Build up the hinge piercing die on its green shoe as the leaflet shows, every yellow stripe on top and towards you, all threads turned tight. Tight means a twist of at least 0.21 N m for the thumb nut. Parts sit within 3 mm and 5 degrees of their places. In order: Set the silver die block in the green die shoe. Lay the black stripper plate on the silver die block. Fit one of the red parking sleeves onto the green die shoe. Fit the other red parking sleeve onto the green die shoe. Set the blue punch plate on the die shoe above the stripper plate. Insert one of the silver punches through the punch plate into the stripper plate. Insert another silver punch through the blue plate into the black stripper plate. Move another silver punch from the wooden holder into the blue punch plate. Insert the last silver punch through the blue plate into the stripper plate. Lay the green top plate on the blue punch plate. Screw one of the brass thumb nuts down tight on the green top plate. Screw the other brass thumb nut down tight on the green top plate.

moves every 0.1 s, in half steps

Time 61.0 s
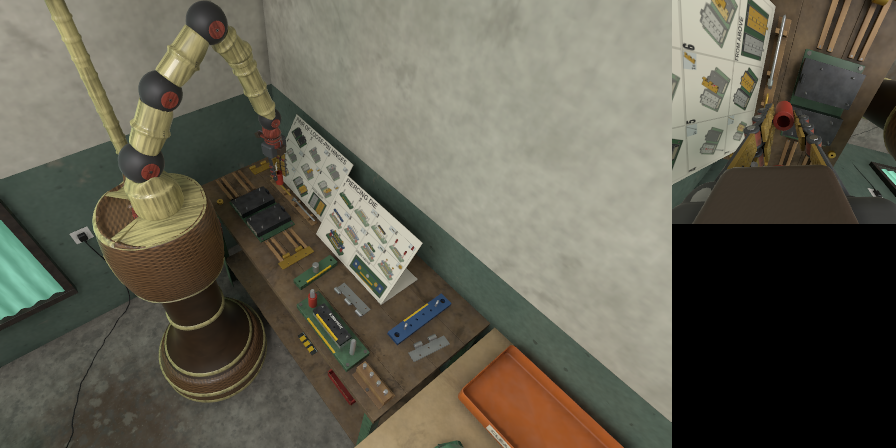C549 R448783565502600503442504418030e415617535

R550492363498510500500
R550492363498510500500
R548494365498510500500
R550494365496510500500
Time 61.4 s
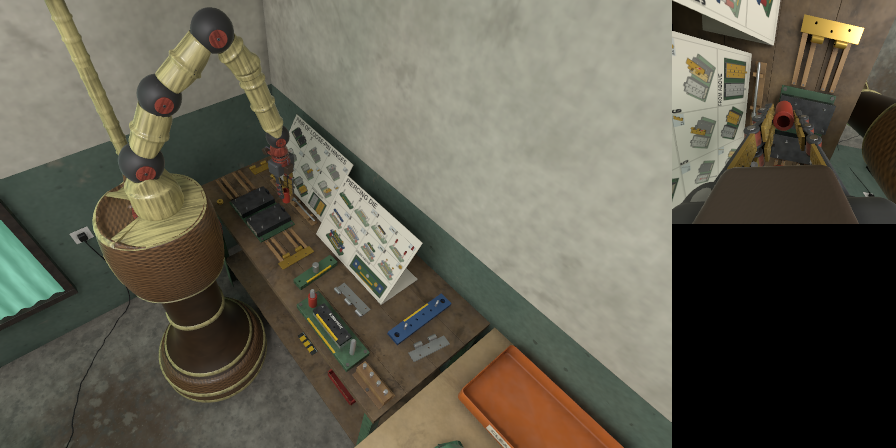C549 R457782538501600504437504422030e422615518

R548496363496510500500
R550496363496510500500
R550498363496510500500
R550498363496508500500
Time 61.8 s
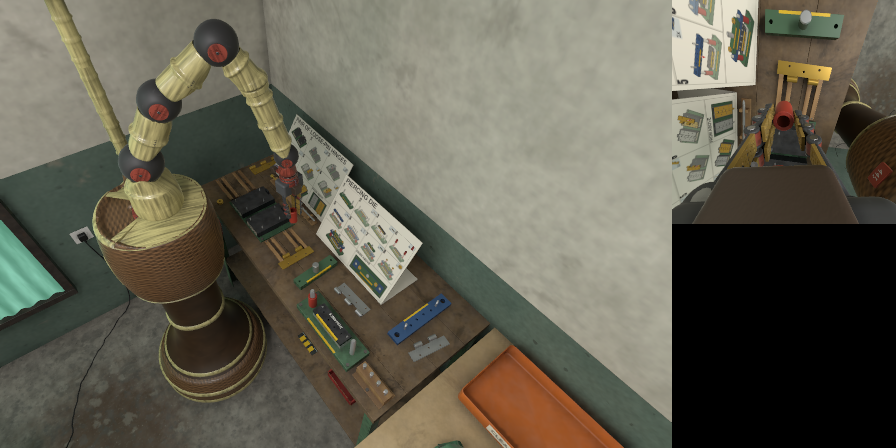C549 R466782512501600502432502427030e428615502

R548498363496508500500
R548496365496508500500
R548496365496508500500
R548496365498506498500
